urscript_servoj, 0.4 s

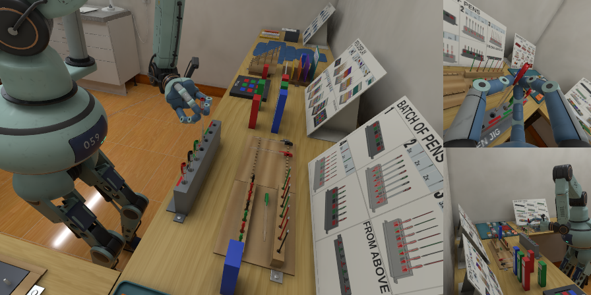R joints -37 48 135 83 -95 99, 393 14 977, 70 -71 0, -71 -70 0, 7, tips 0 -14 146, 8 7 144, -8 7 144. Torso joints 287. Base. Camera 548 -459 1270, -15 77 -62, 97 24 6
servoj([-0.6443, 0.8382, 2.3638, 1.4443, -1.6659, 1.7200])
rq_move(243)
set_thumb([0.000, -0.014, 0.146])
set_index([0.008, 0.007, 0.144])
set_middle([-0.008, 0.007, 0.144])
set_torso([0.287])
set_base([0.000, 0.000, 0.0000])

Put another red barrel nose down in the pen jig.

servoj([-0.6336, 0.8929, 2.3377, 1.4360, -1.6696, 1.7486])
rq_move(255)
set_thumb([0.000, -0.007, 0.143])
set_index([0.005, 0.002, 0.141])
set_middle([-0.005, 0.002, 0.142])
